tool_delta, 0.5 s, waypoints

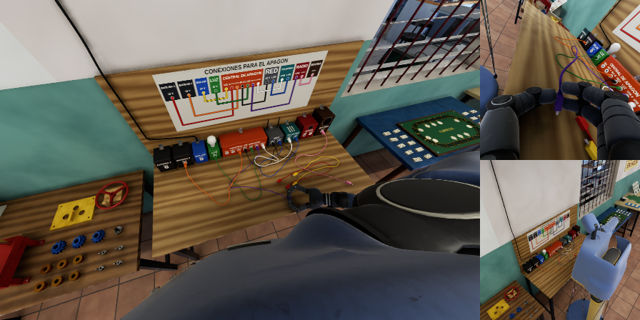R 258 841 350, -90 38 22, -1 -51 86, 5, tips 0 -16 158, 15 10 160, -15 13 160. Base. Head -20 54. Camera 878, 0 81 58, 100 1 0

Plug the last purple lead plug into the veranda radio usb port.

R500500500500500500519t500491501i500513501m500509499 B500500500
